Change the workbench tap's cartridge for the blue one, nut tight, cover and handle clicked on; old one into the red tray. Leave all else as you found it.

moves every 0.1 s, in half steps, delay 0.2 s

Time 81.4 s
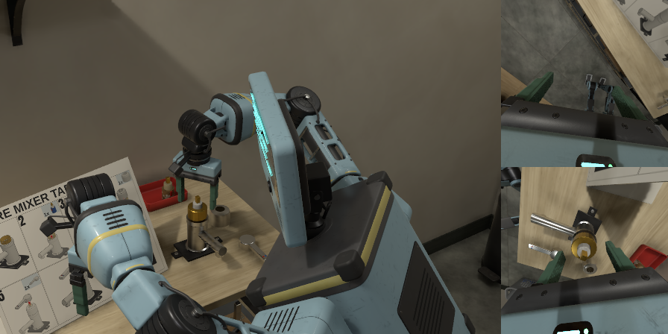C532 R477754618500600500406500535076e539710661 L437730503499600500533501594110e478696441

R524518556500418498500
R525534560500402500500
R527540559500398500500
R527540559500400500500
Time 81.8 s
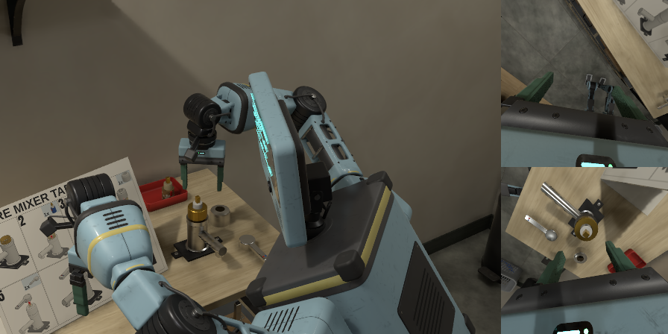C532 R480750626500600500400500496076e544713665 L437730503499600500533500594110e478696441

R526542555500400500500
R524546552500400500500
R521554546500398500500
R519564540500396500500e532538517
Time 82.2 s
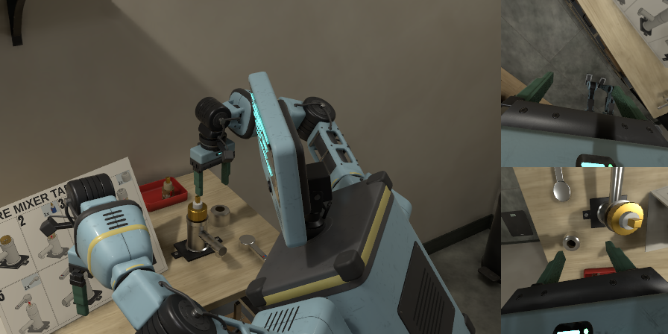C532 R486759639500600500431500428076e552724673 L437730503499600500533500594110e478696441

R513566529500414500500e530530513
R508560517500448500500
R505542508500478500500
R502520502
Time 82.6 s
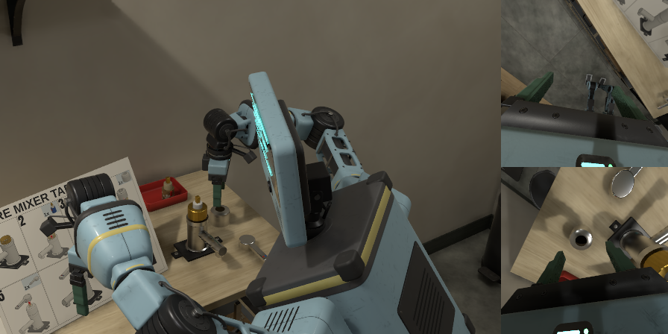C532 R490772648500600500497500400076e559732677 L437730503499600500533500594110e478696441

R500506500
hold
hold
R500528500
